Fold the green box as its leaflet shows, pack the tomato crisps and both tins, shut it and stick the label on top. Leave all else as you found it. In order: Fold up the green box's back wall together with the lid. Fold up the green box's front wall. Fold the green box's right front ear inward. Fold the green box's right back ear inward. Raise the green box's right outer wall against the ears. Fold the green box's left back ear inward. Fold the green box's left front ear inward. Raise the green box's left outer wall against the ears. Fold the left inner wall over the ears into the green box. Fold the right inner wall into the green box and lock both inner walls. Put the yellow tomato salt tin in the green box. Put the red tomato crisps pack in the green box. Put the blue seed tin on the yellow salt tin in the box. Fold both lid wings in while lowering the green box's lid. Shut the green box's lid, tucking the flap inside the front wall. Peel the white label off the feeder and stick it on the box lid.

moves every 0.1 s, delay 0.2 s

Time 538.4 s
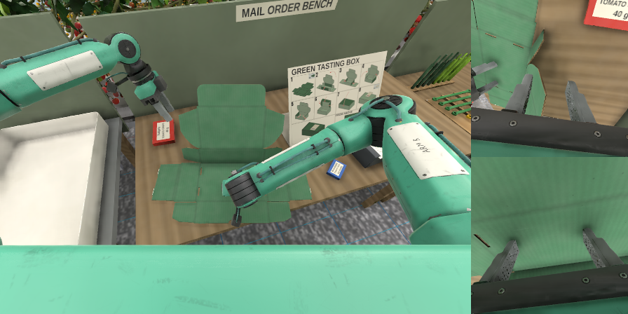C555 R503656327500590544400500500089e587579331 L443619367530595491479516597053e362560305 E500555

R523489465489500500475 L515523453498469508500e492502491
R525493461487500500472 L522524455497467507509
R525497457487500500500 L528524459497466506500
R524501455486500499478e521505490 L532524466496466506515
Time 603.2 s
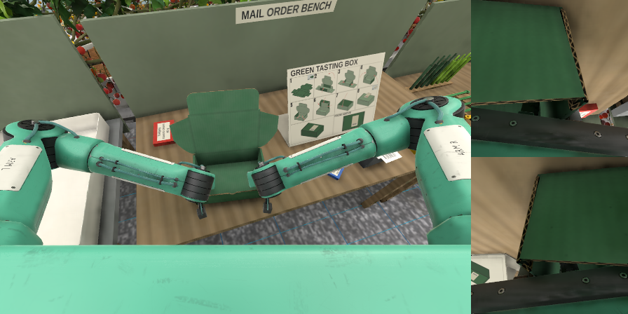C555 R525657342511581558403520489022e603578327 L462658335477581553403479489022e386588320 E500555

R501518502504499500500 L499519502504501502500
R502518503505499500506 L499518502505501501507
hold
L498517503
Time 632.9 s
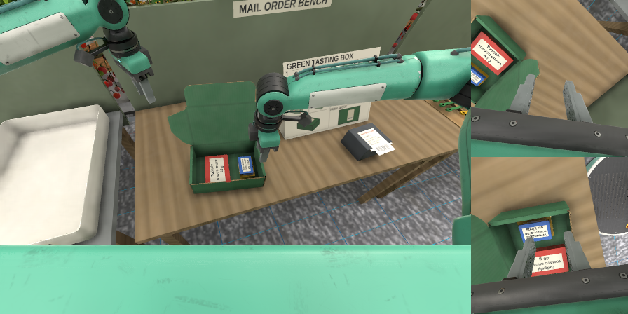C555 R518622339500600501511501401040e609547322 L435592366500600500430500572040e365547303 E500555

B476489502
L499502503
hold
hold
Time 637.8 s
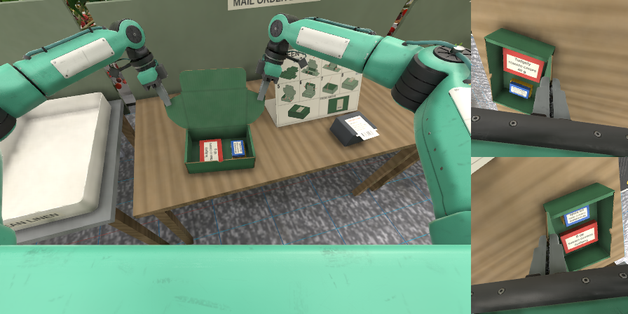C555 R521614393476596485489482402002e596554330 L440616384527596489474518595002e371563313 E500555

R497498483505527497500 L507497485504473504500
R496499484505526498500 L508498486504473503500
R495499485505526498500 L508498486504472503500
R494499485504527498500e502487498 L509499485504472503500e496495498
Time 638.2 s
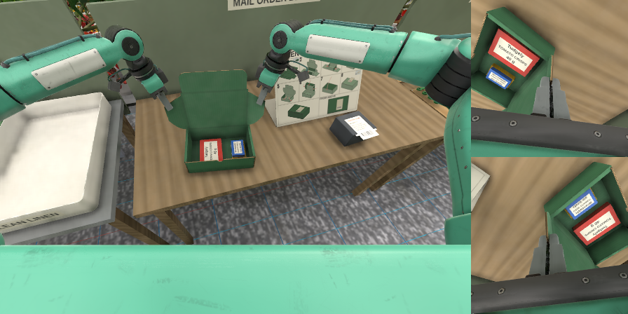C555 R520613386478597503451492413002e604548327 L443614378521598506438509578002e365561308 E500555

R494499486504527498500e497486500 L510500487504473502500e499495501
R493500488504527499500e495489501 L510500489504473501500
R492501488504527500500e493492502 L511500490503472501500
R492500489504527500500e488491504 L511500491503472500500
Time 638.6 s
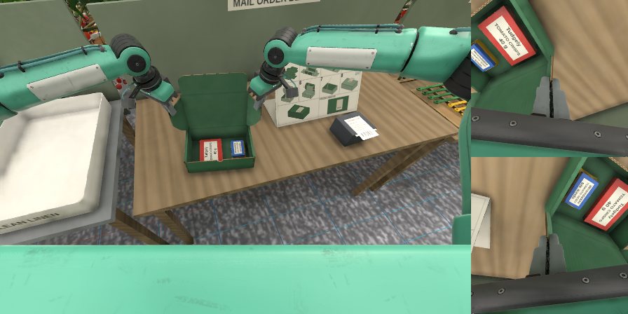C555 R517614381484597518420498439002e605543326 L447615373512597520412502547002e364559307 E500555

R492501489504527500500 L511501491504473500500
R492501490505527501500 L511501492504473500500
R492503489507525502500 L512503491506473499500
R493505488510523503500 L511505490509476499500
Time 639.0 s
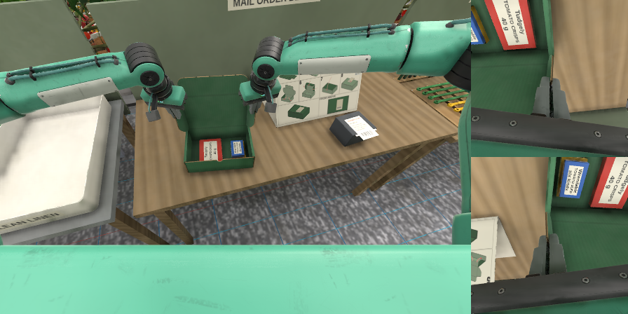C555 R513614376493596528403501475002e600539327 L452615370502596529400499508002e368559311 E500555

R497509483516516503500 L508509484515483500500
R500513479522509504500e499504501 L505513479520490501500
R503517477525504504500 L503517476524495501500
R504519478527501503500 L501519477526498502500e500522497
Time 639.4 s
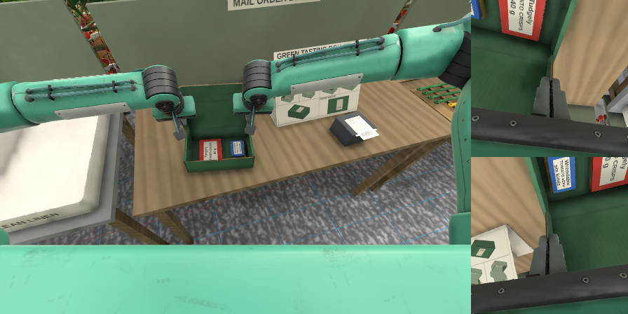C555 R510618370498586550400498498002e598539328 L455619363493586550402501483002e370563312 E500555

R504522480528500502500 L500522480527500504500e503526499
R504524482527499502500 L499525483527501504500e507532499
R504525485527499502500 L499526485526501505500e510536500
R503524487525499502500e486550505 L499525487525501505516e513534501
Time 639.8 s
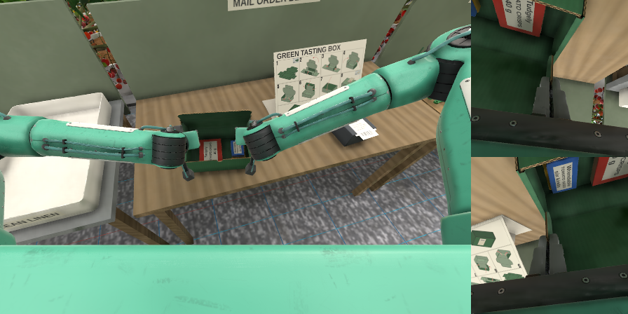C555 R511627362494559580400496496002e595551331 L456628355491559580401505485002e370575312 E500555

R502516491516499501500e493537501 L499516491516500503500e509523500
R502506496 L500504493505499501517
L502494483
L503490473498502500511
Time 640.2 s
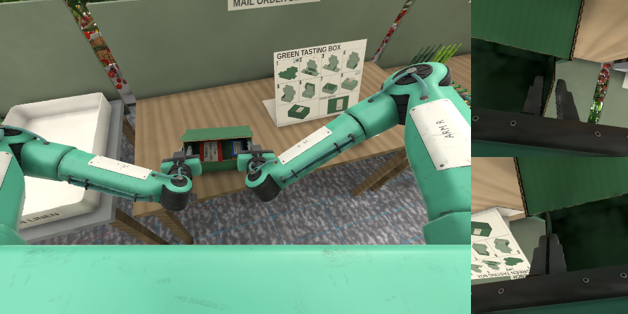C555 R512634358492539592400496493002e591564332 L456635350489538592401504487020e374585311 E500555

L501492480492513498500e475480485
L497497492485525496512e453455467
L494499497481530496500e443445453
L492499498479531497500e449447447
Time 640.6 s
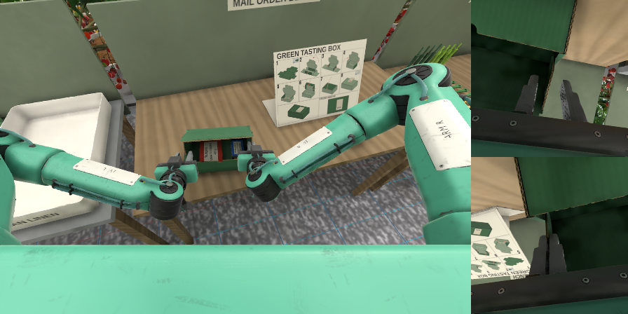C555 R512634358493539592400497493002e591564332 L455633344512552585401507510043e364577305 E500555

L492497500480530499513e463458452
L492495503484526500500
L493494505487521501500
L494494505488519502500
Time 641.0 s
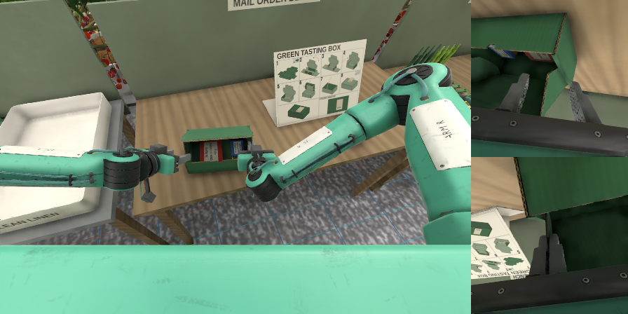C555 R512634359493539592400497493002e591564333 L452631344542571557412516546056e348558286 E500555

L495495505488518503515
L494495506490515504500
L493495507493513504500e524451520
L493496507494512504500e518469515
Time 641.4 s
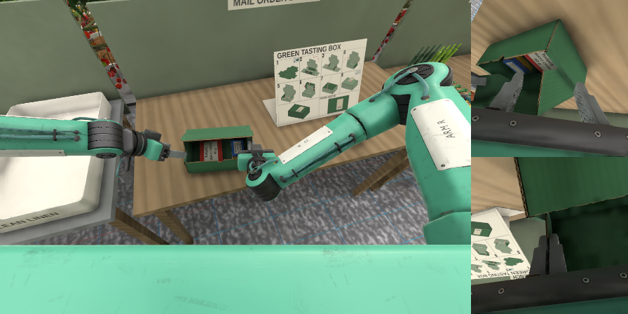C555 R512634359493539592400497493002e591564333 L449630347550579536424520561071e352538289 E500555

L494496507493512505500e508491509
L495496505493512504500e501509505
L494495507492514505518e499516506
L489493518489522510500e508521520
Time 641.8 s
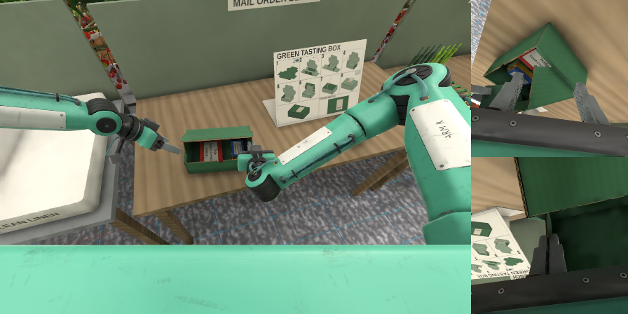C555 R512634358493539592400497493002e591564332 L446629350549585519434522572071e356532292 E500555

L488489530486532515525e525522540
L497488541486536518500e548511558
L511489545488534519500e569500566
R502499499501500501500 L531492540492527516500e578496561
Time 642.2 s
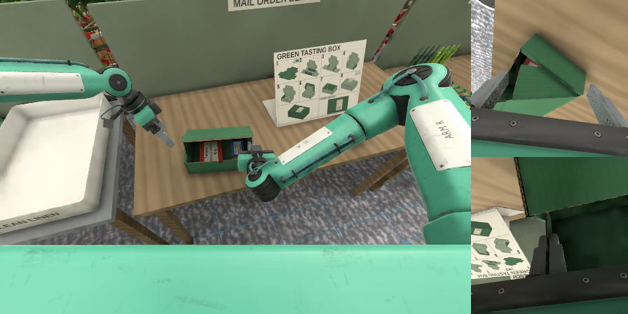C555 R512635358493539592400497493002e592564332 L442625366528594480469528591110e366539307 E500555

L546497531496520513500e577499549
L555502521499513509500e570505538
L560506512500508506500e563508528
L562508504e557510522
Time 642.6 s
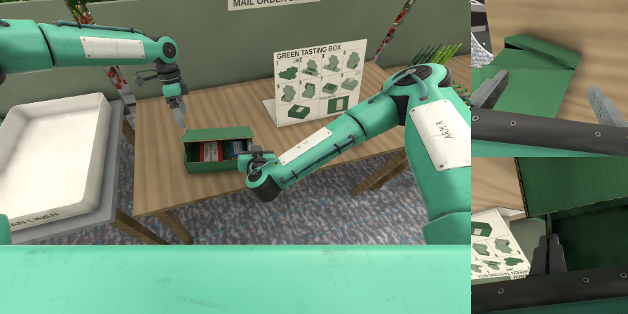C555 R512635358493539592400496493002e591564332 L458624377508595469488532594110e396538327 E500555

L559508500501502502500e550512516
L537505499e532508509
hold
L499499499
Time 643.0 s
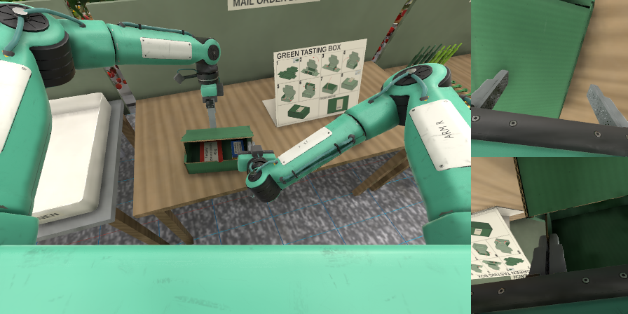C555 R512635358492539592400496493002e590565332 L481628378502595469491531595110e416542334 E500555

hold
hold
hold
hold
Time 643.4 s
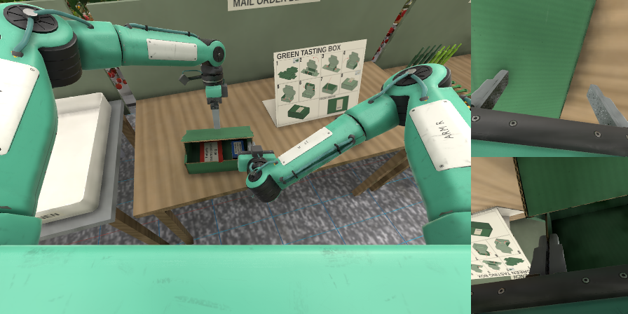C555 R512635358493539592400496493002e591565332 L481628378503595469491531595110e416542334 E500555

L499498498
hold
hold
L500499499
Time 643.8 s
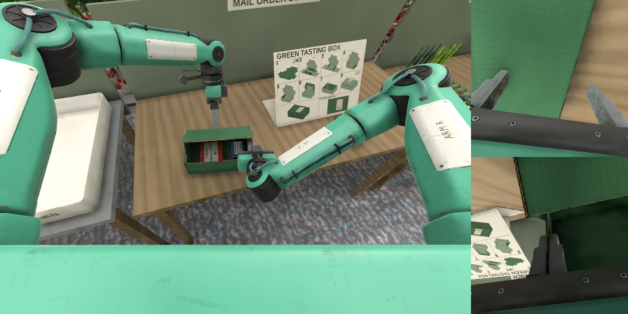C555 R512635358493539592400496493002e591565332 L481627378503595470491531595110e416541334 E500555

hold
R500499499501500501516
R501498498e506508497
R502495490500500500515
R503490477
R514489475498499499500 L500502498
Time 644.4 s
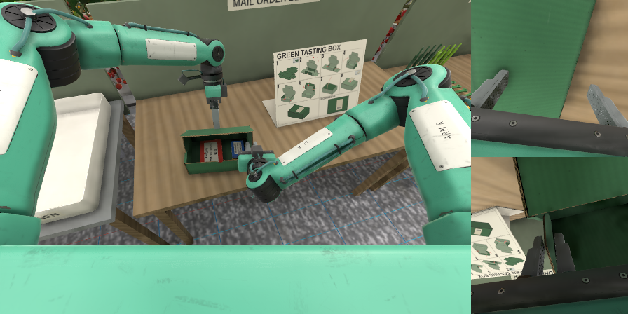C555 R513634358492538592400496494020e593566331 L481627378503595469491531595110e416541334 E500555

R533495486494498498500e546495482 L500507497502499500500
R544499497489498496504 L500513496504499500500
R541500498484498496500 L501516494505500501500
R528499494479498496509e541474476 L500518493505500501500
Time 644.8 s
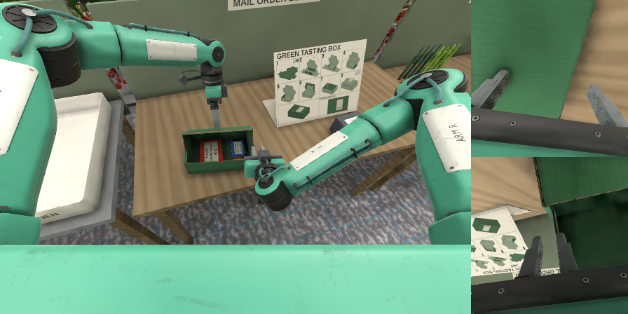C555 R524631350492547588400499492024e608563325 L481630378503596471490529595110e415542334 E500555

R515497490473499496500e526470482 L499522492505500500500e500505501
R506496487469500496509e512465490 L499523493504500500500
R503495486468500496500e503463494 L499523495
R498494486469500496509 L499519495503500501500
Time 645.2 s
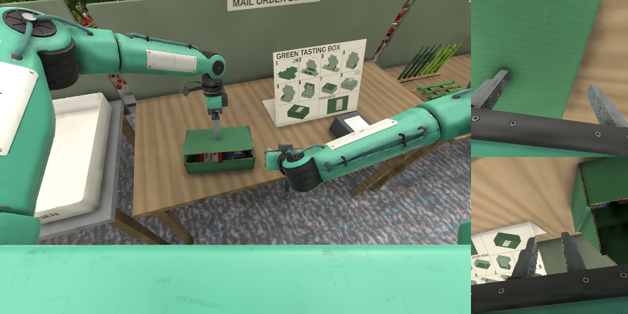C555 R532631348493573568401500490041e620550317 L481637375503597476490524597110e414544335 E500555

R491494486471500497500 L500513493506500501500
R478496485475500498515 L500506492507500500500
R462499485480501498500e461494524
R449501486484500498514e447501530
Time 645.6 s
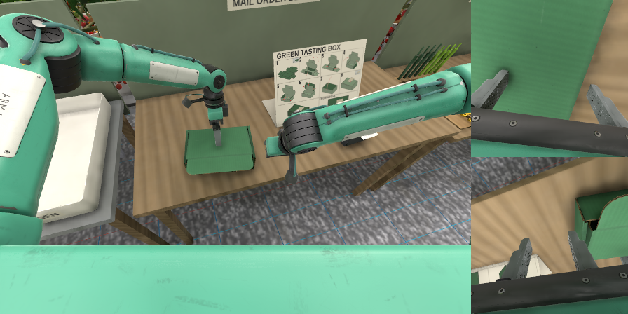C555 R529629341497596527401500489066e615540319 L481644372502598483490517598110e413544334 E500555

R442503488486500498500e443506529 L499500499
R442507489489500498510e443511525
R445510490491500499500e446515520
R452517492494500500500
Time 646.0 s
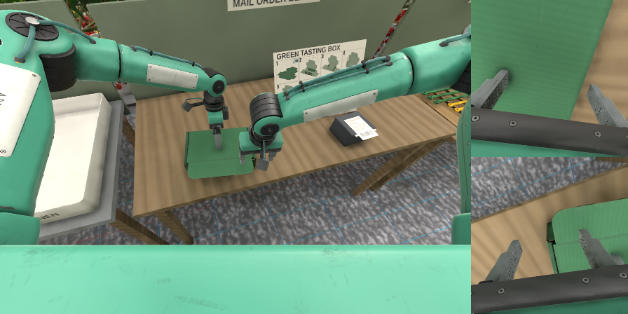C555 R508630337499600508401500490089e592542331 L482644372502599483490517598110e413544334 E500555

R462525494497500500500
R474533495
R486538496
R495541495e487525503
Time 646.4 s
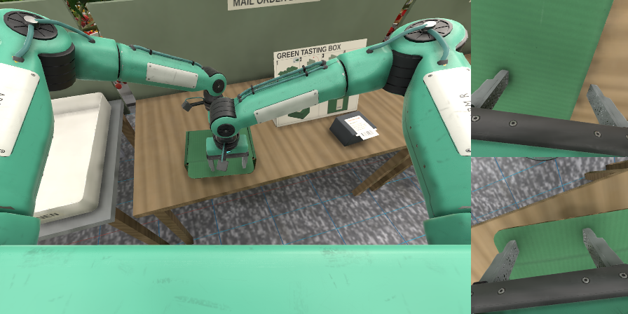C555 R489638334501600499401501490090e574551336 L482644372502599484490517598110e413543334 E500555

R500543495
R501533497 L500499501497500500500
R501507504 L500496500491500499500
R500484509502500501500 L501493499486500499500
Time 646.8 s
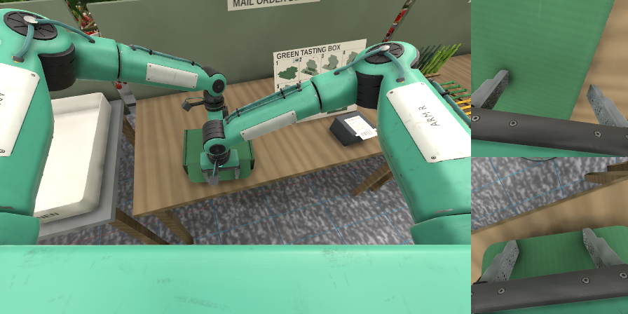C555 R487655332501600500401501490090e569560337 L482644372502599483490517598110e414544335 E500555

R500473513504500501500 L501491497484501498500
R500470515506500501500 L502491496484501498500
R499470518507500501500e504478499 L502493497486500498500e515515504
R499471521508500501500e503479499 L501496498487500498500
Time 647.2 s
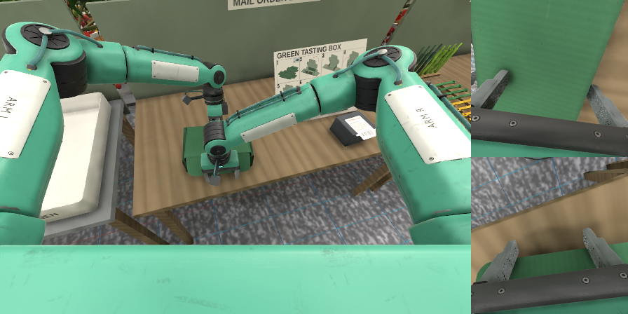C555 R487650335500600502401501490090e571556336 L481641373504593464490536593110e417551335 E500555

R499475522509500501500e503483499 L501498498488500499500
R499483521507500501500e502489499 L501497499488500499500
R499490522506500501500e501492499 L501498500489500499500
R499495519 L501499499492500499500
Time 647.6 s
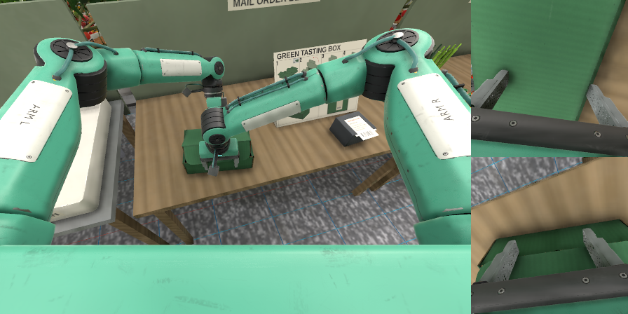C555 R486641343499599512401501490090e571550336 L481638374506582443491557581110e424557337 E500555

R500497512 L501498498
R500497506 L501497497499500500500
hold
hold
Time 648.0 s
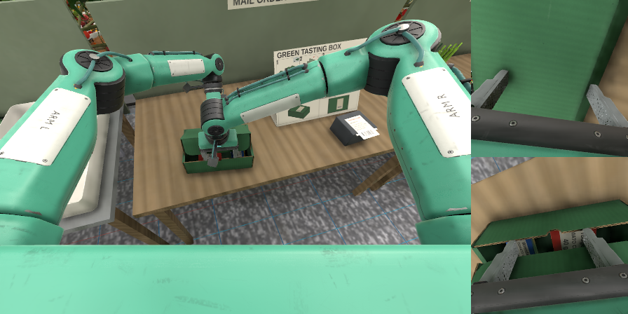C555 R485639348499599515401500490090e571548336 L481636374507577437492563577110e427560337 E500555

hold
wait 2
R500498500504500501500 L501501497505500500500
R499499500507500501500 L501504495509500501500
R500499500512500501500 L501507494511500501500
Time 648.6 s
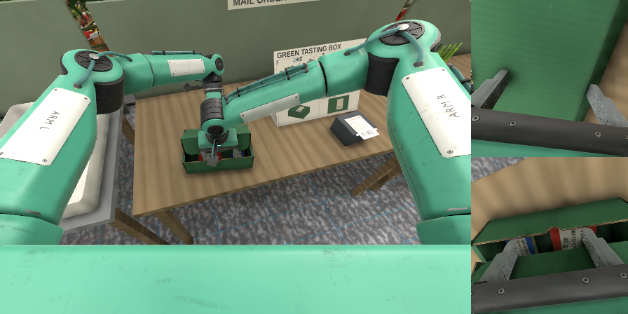C555 R485639348499599515401500490090e570548336 L481636374506578437492563577110e426559337 E500555

R501497499516500502500 L501509494512500501500e488487498
R502493492513500502500 L501509495516500502500
R502489483 L501509495518500502500
R503483475498500500500 L501508495518500502500
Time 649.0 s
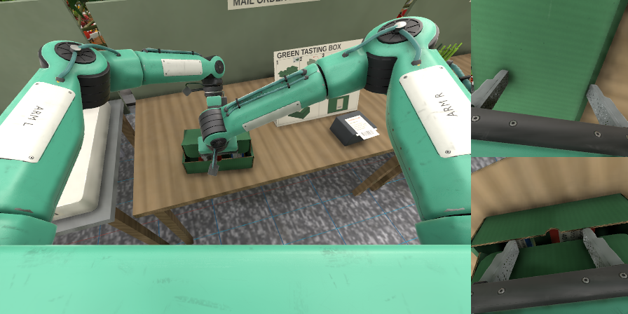C555 R485640347497594534401500490090e569546336 L482640373505589454491546588110e419553336 E500555

R504477470492500499500e508487498 L500507496518500502500
R504474471488500498500e507484497 L500506496516500501500
R503474475487500498500 L501506497515500501500
R502484486491500499500 L501507500511500501500
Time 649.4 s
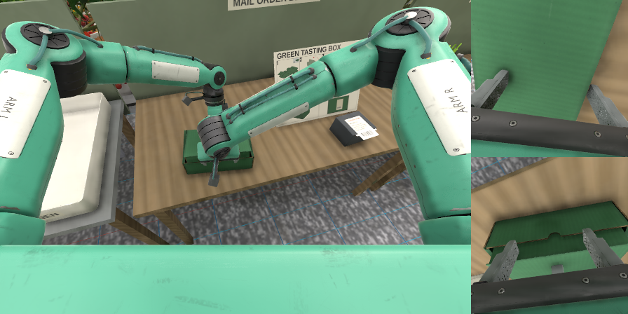C555 R486633337497596527401500490090e571541335 L482643371503597475490525596110e413545334 E500555

R501494495 L500509502507500501500
R501500500 L500511502e505500501
L500510502e504501501
L500498504e500496499
